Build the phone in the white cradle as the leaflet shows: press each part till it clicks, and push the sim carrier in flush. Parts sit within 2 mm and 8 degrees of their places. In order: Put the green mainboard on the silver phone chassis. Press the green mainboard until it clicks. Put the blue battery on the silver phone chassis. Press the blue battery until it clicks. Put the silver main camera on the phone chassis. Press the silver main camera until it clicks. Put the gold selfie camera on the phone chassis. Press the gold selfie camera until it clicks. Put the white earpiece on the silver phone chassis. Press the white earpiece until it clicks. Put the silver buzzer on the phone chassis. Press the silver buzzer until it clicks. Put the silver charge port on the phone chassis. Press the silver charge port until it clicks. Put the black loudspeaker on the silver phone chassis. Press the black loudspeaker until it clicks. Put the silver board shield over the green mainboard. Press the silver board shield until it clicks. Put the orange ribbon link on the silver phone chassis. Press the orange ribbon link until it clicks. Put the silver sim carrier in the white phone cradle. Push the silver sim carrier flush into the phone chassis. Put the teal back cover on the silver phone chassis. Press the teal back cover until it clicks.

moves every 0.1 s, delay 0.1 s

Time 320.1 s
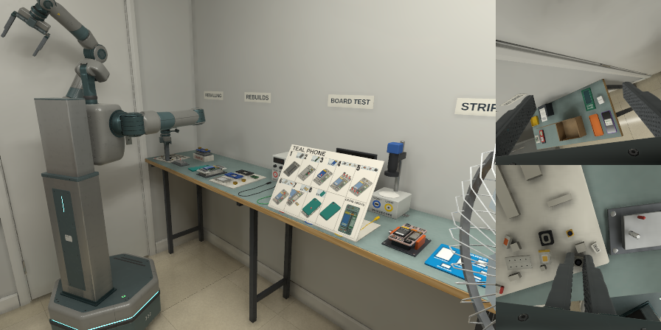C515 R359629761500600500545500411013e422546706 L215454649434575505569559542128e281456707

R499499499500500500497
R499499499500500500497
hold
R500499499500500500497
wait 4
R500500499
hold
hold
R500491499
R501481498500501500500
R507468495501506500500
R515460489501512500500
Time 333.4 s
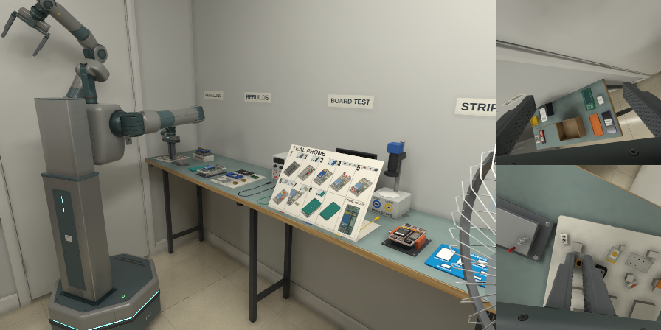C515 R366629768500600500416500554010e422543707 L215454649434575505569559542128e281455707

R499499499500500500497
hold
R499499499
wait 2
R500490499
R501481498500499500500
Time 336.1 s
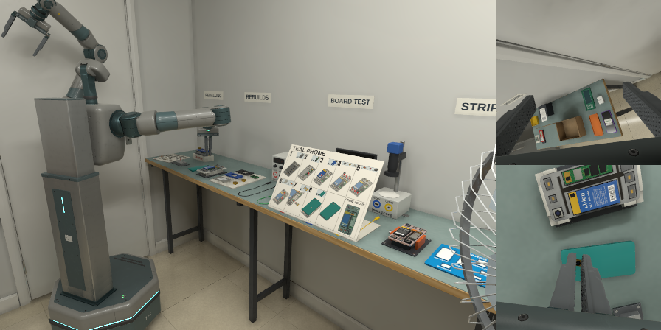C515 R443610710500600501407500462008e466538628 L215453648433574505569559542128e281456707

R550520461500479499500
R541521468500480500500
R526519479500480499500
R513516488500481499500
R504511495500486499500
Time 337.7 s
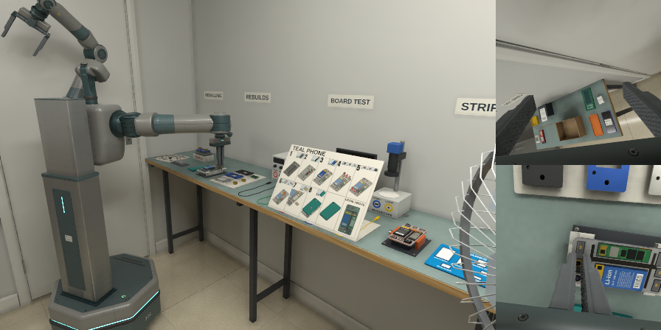C515 R459622698500600500426500433008e467544614 L215453648433574505569559542128e281456707

hold
hold
hold
R499498500
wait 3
R498499500
hold
R499500499
R499500499
hold
hold
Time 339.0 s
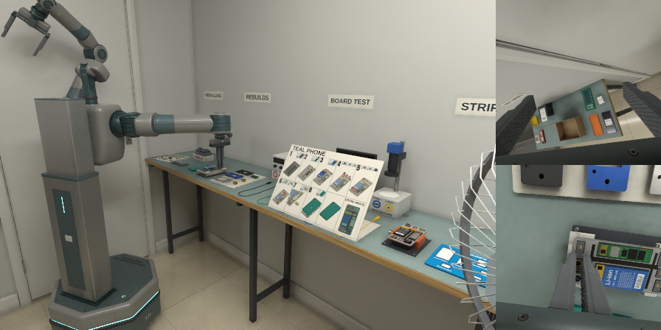C515 R459622698500600500426500433008e467544614 L215453648433575505569559542128e281456707

R499500499500499500506
hold
hold
R499498500
R499495500
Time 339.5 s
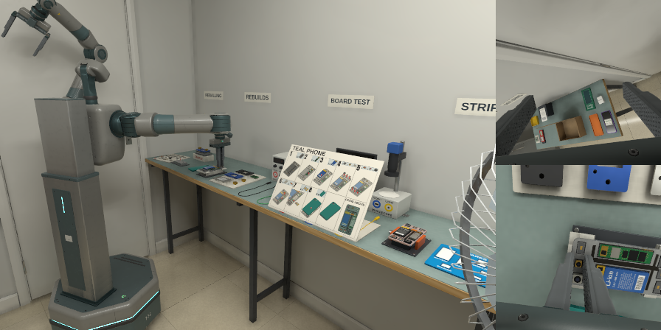C515 R459622698500600500426500432014e467545614 L215453648433574505569559542128e281456707

R499490500
R498489500
R498491500
R497495500
hold
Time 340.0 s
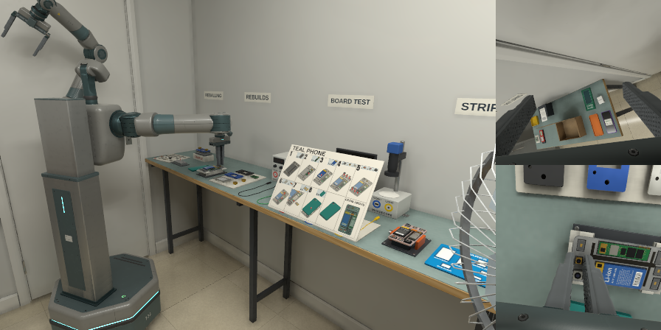C515 R459620698500600500426500432014e467544613 L215453648433574505569559542128e281456707

hold
R499499500
R499499500500500500486
hold
hold
hold
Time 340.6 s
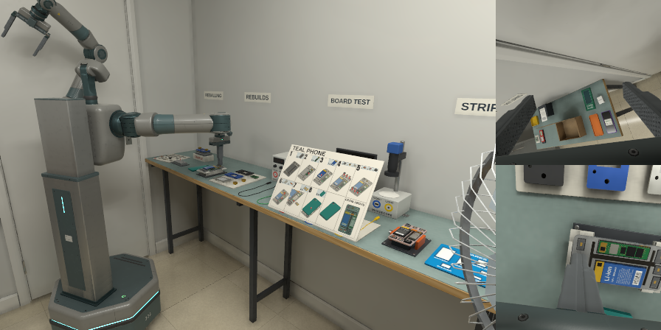C515 R458620698500600500426500432000e467544614 L215453648433574505569559542128e281456707

R499500499
R499503499
R499507499e500499502
R499510499e500500502
R499510500e500499503
hold
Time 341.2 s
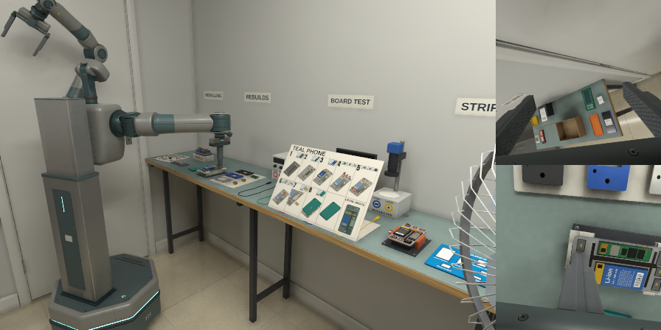C515 R458621698500600500426500432000e467544614 L215453648434575505569559542128e281456707

hold
hold
hold
hold
hold
R499498499
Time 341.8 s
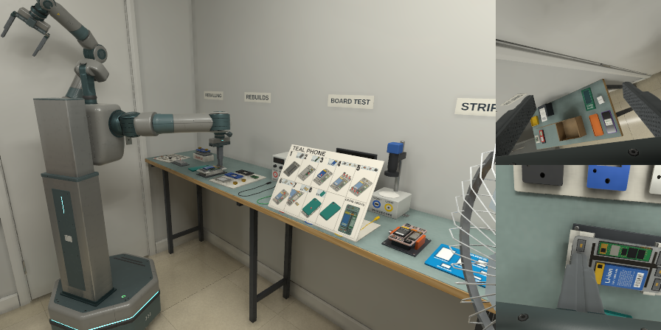C515 R458621698500600500426500433000e467543614 L215454648434575505569559542128e281456707

R497488501500501500519
R487479507500506500500
R474470515500510499500
R459467523500514499500
R449469529500516500500
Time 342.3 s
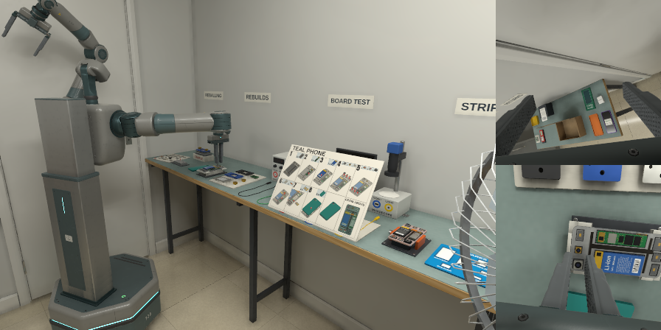C515 R453615702500600500421500439019e467541618 L215453648433574505569559543128e281456707

R443476534500517500500e496483549
R440483537500517500500
R438489537500517500500
R436492538500517500500
R435494538500517500500
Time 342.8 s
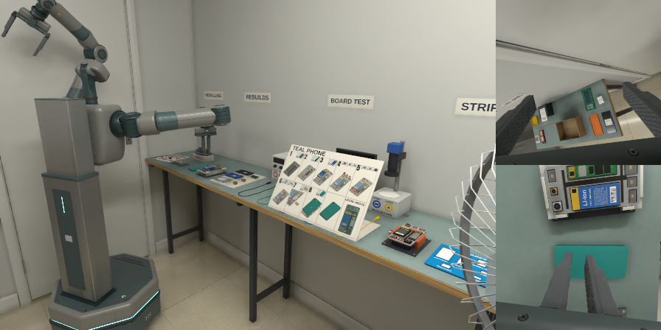C515 R431608716501600500409501458019e465536638 L215453649433574505569559542128e281456707

R435496538500517501500
R436498538500517501500e478490564
R436499538501517501500e475491563
R436500538501517500500e470491565
R436501538501517500500e468495563
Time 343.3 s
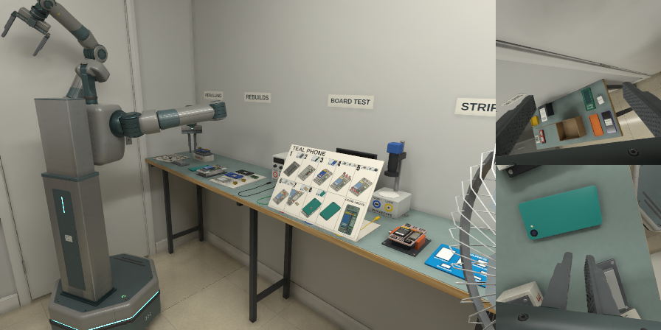C515 R406607731500600500402500480019e456532663 L215453648433574505569559542128e281456707

R436503538500518500500e464497563
R436505538500518500500e461499561
R436507538501517500500e458501559
R436510538501517500500e456503556
R438516537501517500500e454506553
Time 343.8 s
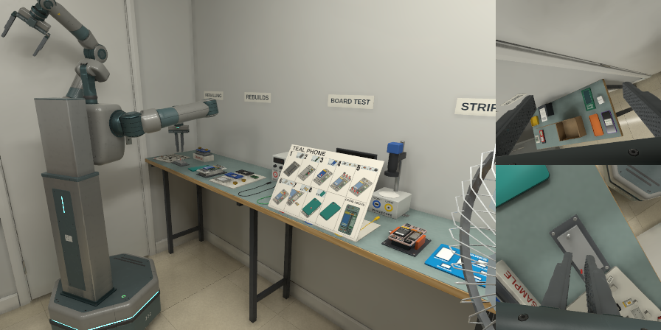C515 R382610746500600500400501503019e441531687 L215453649433575505569559542128e281456707

R443523534501517500500
R458531525501517500500
R475535515501517500500
R489533506501517500500
R496525501501516501500
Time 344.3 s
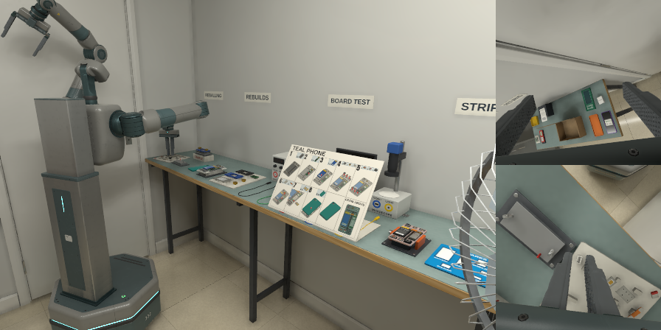C515 R367621756501600500403501526019e429537700 L215454649434575505569559542128e281456707

R499515500501512501500
hold
hold
hold
hold
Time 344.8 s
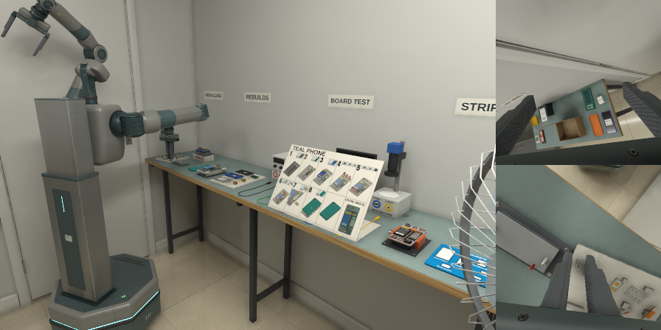C515 R367625756500600500407500536019e429539701 L215454648434575505569559542128e281456707

R500506499
R500512500
R500514500
R500511500
hold
R499502499
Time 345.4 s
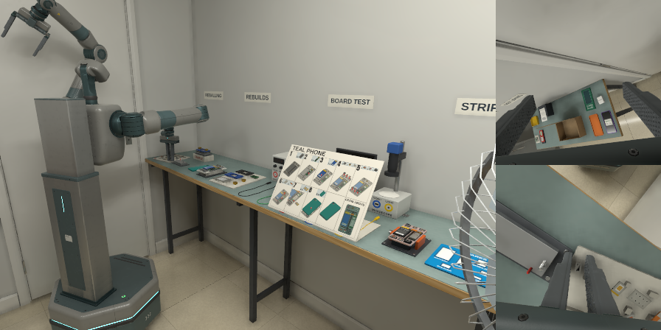C515 R367629756500600500407500536019e429542701 L215454649434575505569559542128e281456707

hold
R499500499500500500497
hold
R499499500500500500497
hold
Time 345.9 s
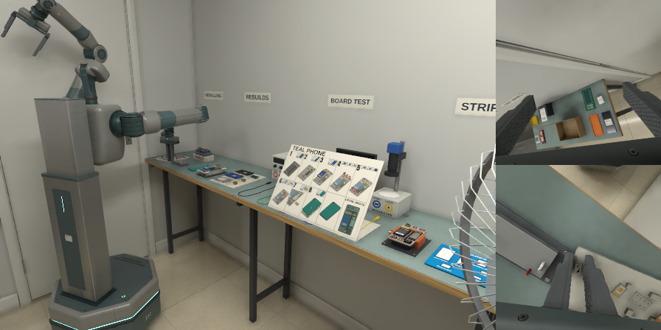C515 R367629756500600500407500536013e429542701 L215454648434575505569559542128e281456707

R499499499500500500497
hold
R500499499500500500497
hold
hold
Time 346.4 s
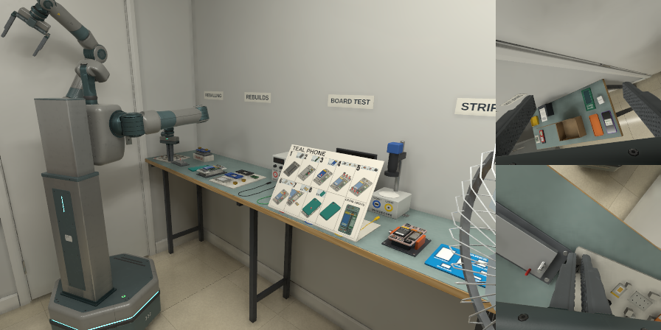C515 R367629756500600500407500536008e429542701 L215454648434575505569559542128e281456707

hold
R499491499
R499481499500499499500
R500465498500495499500
R505454495500490500500
R520452486500486500500e518472480
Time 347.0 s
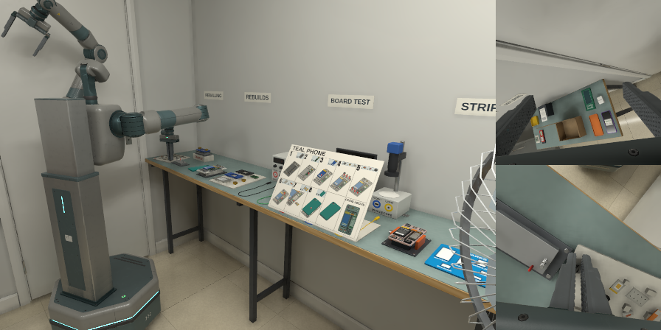C515 R367623756500600500406500534008e429537700 L215454649433575505569559542128e281456707

R537457475500484500500
R552468465500483500500
R560478459500483500500
R564485456499483500500
R565490456499483500500
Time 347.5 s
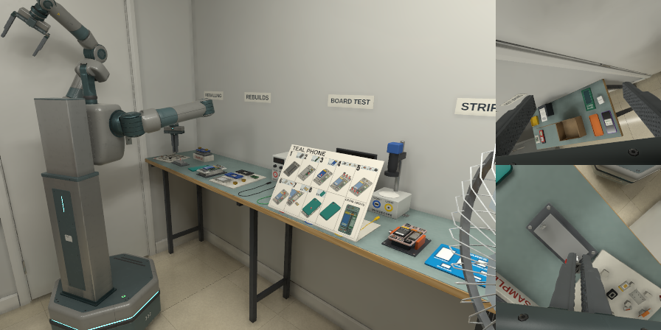C515 R383610745500600501401500513008e444531683 L215454648434575505569559542128e281456707

R565493455499483500500e541501435
R566494455500483500500
R566496455500483499500
R566497455500483499500
R565499455499483499500
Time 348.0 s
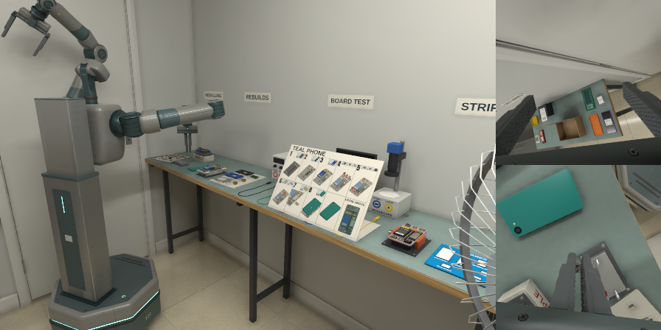C515 R409607729500600501400500490008e459533657 L215453648433574505569559542128e281456707

R565500456499483499500
R565501456499483500500e517510432
R565503455499482500500e513511434
R566504455500483500500e509511436
R565506455500483499500e506513438
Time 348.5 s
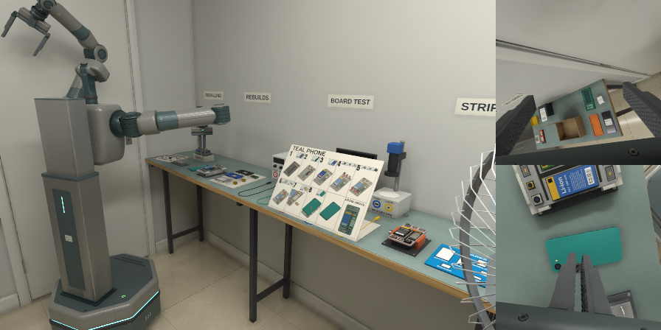C515 R434608712499600500405500467008e466537630 L215453648433574505569559542128e281456707

R564512456500483499500e503514442
R562517458500483499500
R554520463500483499500
R544521469500483499500
R529519480500482499500
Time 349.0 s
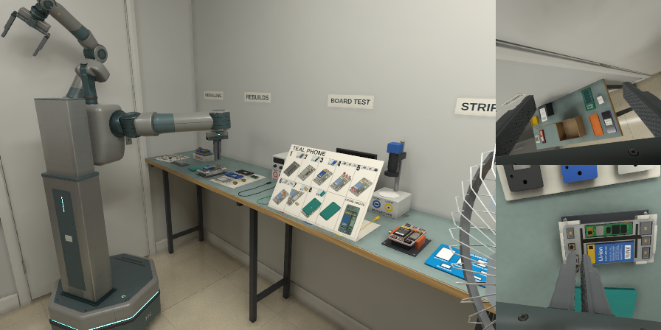C515 R458614696499600501415500447008e466543610 L215453648433574505569559542128e281456707

R515516489500483499500
R505511496499488499500
hold
R499501500500497500500
hold
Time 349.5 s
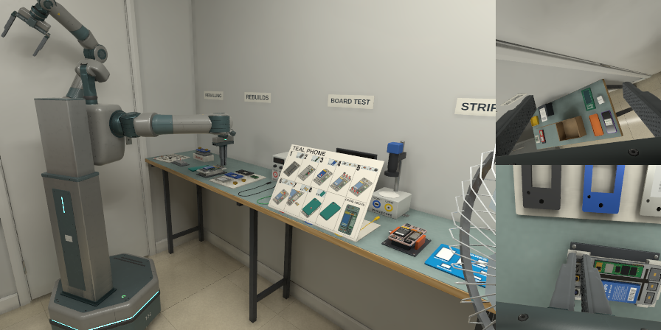C515 R464619692500600500426500433008e466544608 L215453649433575505569559542128e281456707

hold
hold
R498502499
R498506498
R498508498
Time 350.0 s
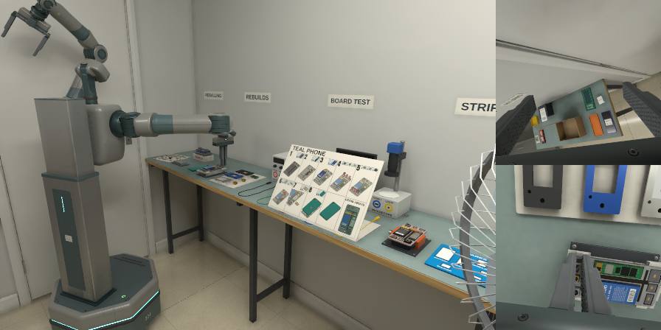C515 R464619692500600500426500433008e466544607 L215453648433574505569559542128e281456707

R499507499
R499504499
hold
hold
R499499500500500499506
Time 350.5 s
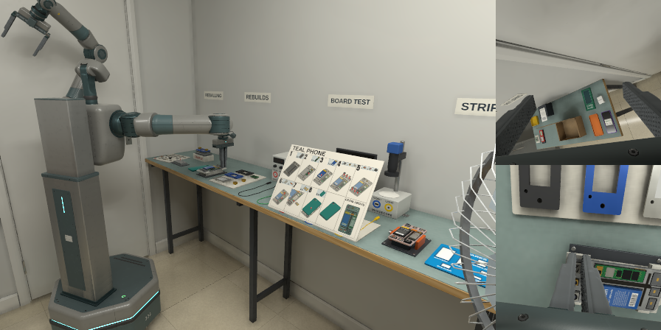C515 R464622692500600500426500433008e466545607 L215453648433574505569559542128e281456707

hold
hold
R499494499500500500500
R498490500
R495490503
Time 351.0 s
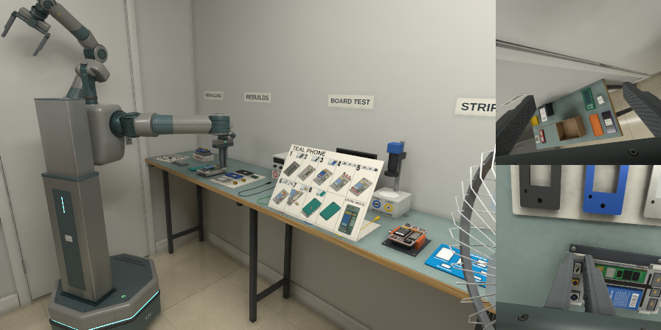C515 R464622692500600500426500433014e466545607 L215453648433574505569559542128e281456707

R493493506
R493497506
R495498504
hold
R498498500500500500486
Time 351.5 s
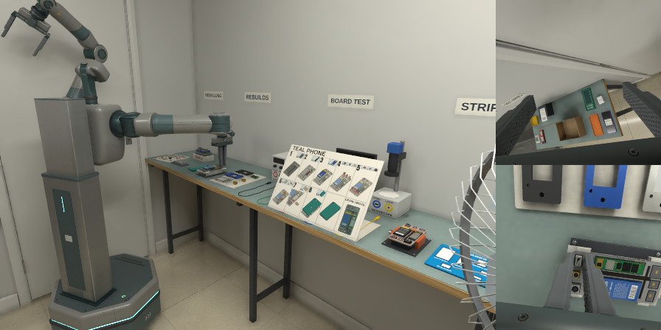C515 R462620694500600500426500433014e466544609 L215453649433575505569559542128e281456707

hold
hold
R499499499
R499500499
R499502499
R499506499
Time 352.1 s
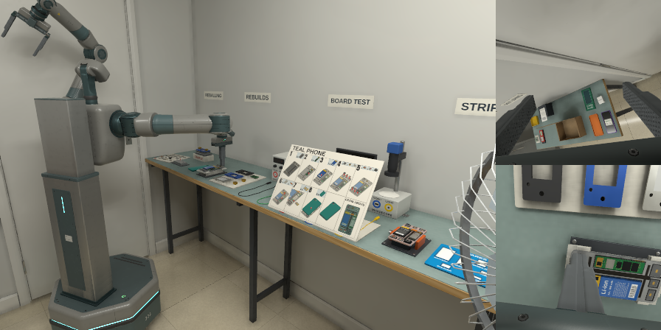C515 R462620694500600500426500433000e467544609 L215453648433574505569559542128e281456707

R499509499
R499511500
R499509499
hold
hold
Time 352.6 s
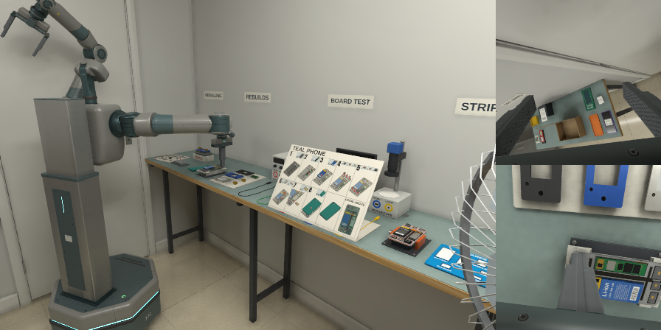C515 R462621694500600501426501433000e467545609 L215454648434575505569559543128e281456707

hold
R499498499
R497488501500501500526
R487479509500502500500e500490511
R474471519500504500500e501487521
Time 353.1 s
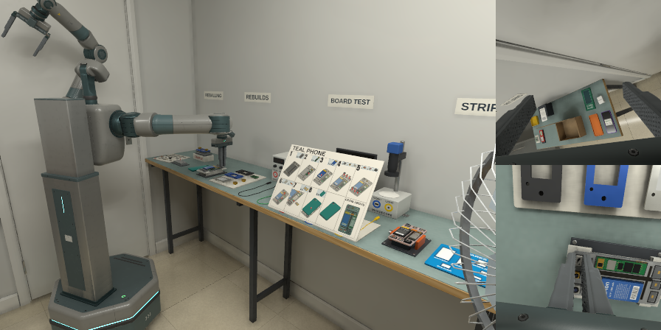C515 R462620694500600500426500433026e467544610 L216453649433574505569559542128e281456707

R460468530500506500500e501485535
R450470539500507500500e500485547
R444477544500507500500e498485556
R441484548500507500500e495484562
R439489549500507500500
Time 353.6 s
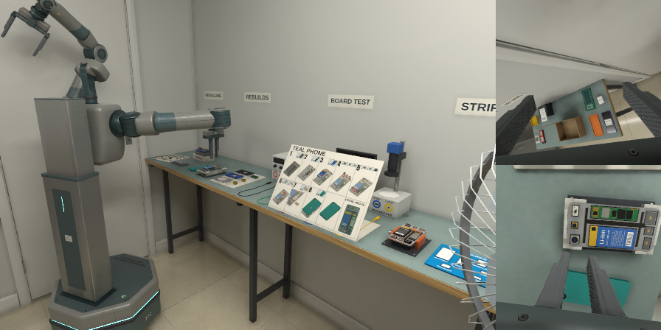C515 R444610709500600500420500440026e466538627 L215453649434575505569559542128e281455707

R438492549500507500500
R438493549500507500500
R438495549500507500500e480488570
R438496549500507500500
R438497550501507500500
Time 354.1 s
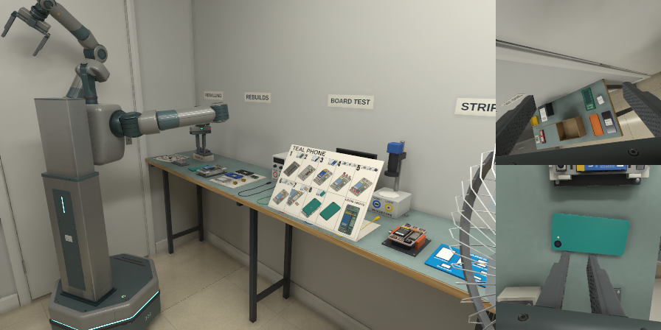C515 R421607728501600499415500448026e460533654 L215453648433574505569559542128e281456707

R438498550501507500500
R437499550501507501500
R437499550501506501500e461496565
R437500549501506500500
R438501549501507500500
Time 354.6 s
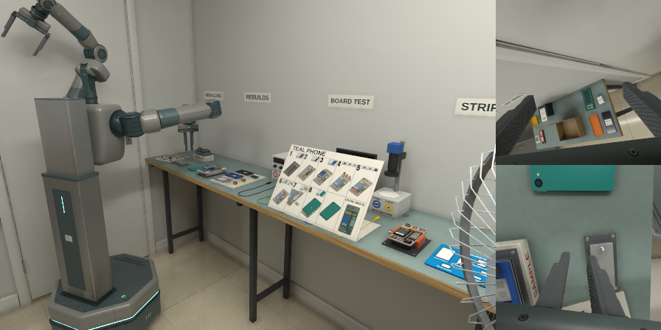C515 R397607748500600500410500455026e447531679 L215453648433574505569559542128e281456707

R438502549501507500500
R438503550501507500500
R438504550501507500500
R438505550501507500500
R439508549501507500500e438507548
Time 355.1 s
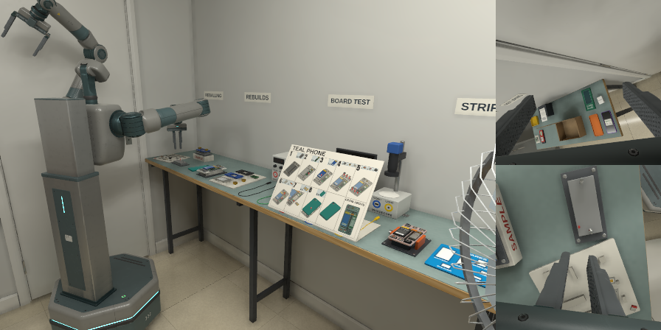C515 R374609767500600500407500464026e427532702 L215454649433575505569559542128e281456707

R442518546501507500500e438513544
R447529542501507500500
R455535535501507500500
R465535528501507500500
R478529518501507500500
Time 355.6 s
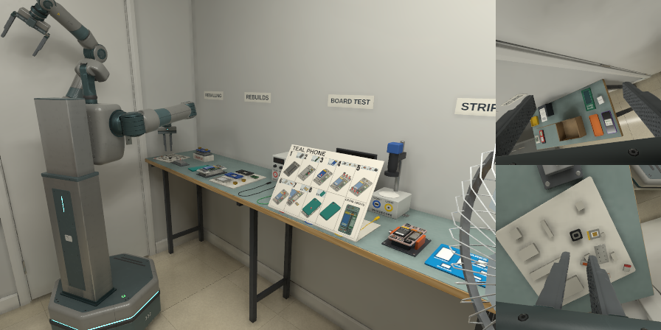C515 R355617782500600499404500472026e408537714 L215454649434575505569559542128e281455707

R489522509501506500500
R496513503
R499506500501503500500
R500502499
hold
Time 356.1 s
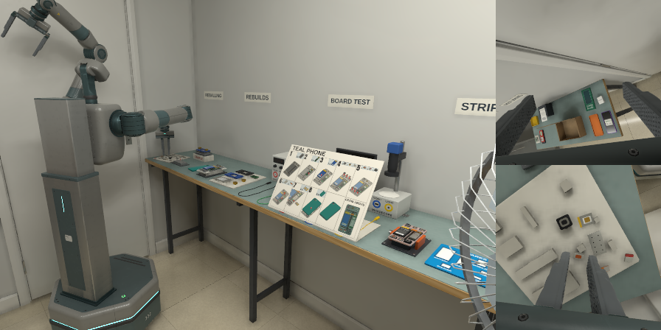C515 R351625786500600500402500479026e401543718 L215454648434575505569559542128e281455707

hold
hold
R500504499
R500509499
R500511499
R500509499
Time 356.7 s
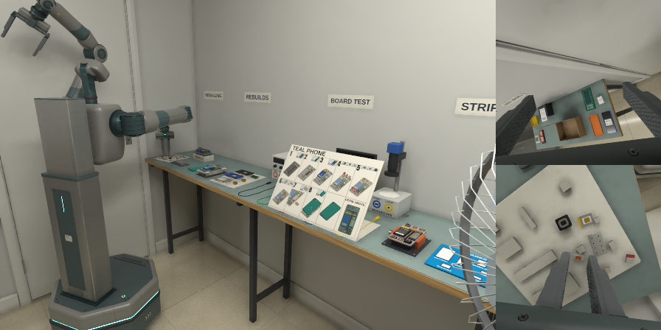C515 R351627786500600500402500479026e401544718 L215454649434575505569559542128e281455707

R500506499
hold
hold
hold
R500499499500500500497
